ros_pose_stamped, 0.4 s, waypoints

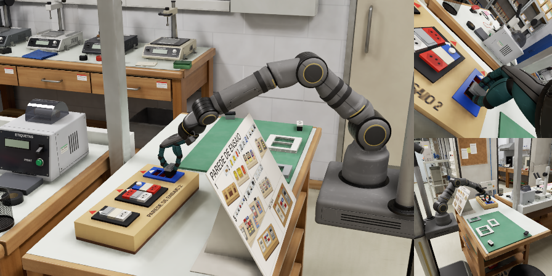R 612 196 92, 2 1 -100, 99 -10 2, 19, tips 13 23 104, 18 55 105, 3 55 105. Base. Camera 19 1576 793, 30 -88 -38, -95 -32 0
pose: {position: {x: 0.6116, y: 0.1963, z: 0.0922}, orientation: {x: 0.742, y: 0.671, z: 0.009, w: 0.003}}
gripper: {position: 0.0191}
thumb: {thumb_x: 0.0129, thumb_y: 0.0234, thumb_z: 0.1041}
index: {index_x: 0.0178, index_y: 0.0547, index_z: 0.1050}
middle: {middle_x: 0.0034, middle_y: 0.0554, middle_z: 0.1051}
base: {forward: 0.0000, left: 0.0000, turn_left: 0.000}

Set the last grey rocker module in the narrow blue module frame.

pose: {position: {x: 0.6119, y: 0.1969, z: 0.0846}, orientation: {x: 0.742, y: 0.671, z: 0.008, w: 0.004}}
gripper: {position: 0.0047}
thumb: {thumb_x: 0.0133, thumb_y: 0.0334, thumb_z: 0.1013}
index: {index_x: 0.0170, index_y: 0.0487, index_z: 0.1039}
middle: {middle_x: 0.0036, middle_y: 0.0522, middle_z: 0.1041}
base: {forward: 0.0000, left: -0.0007, turn_left: 0.000}
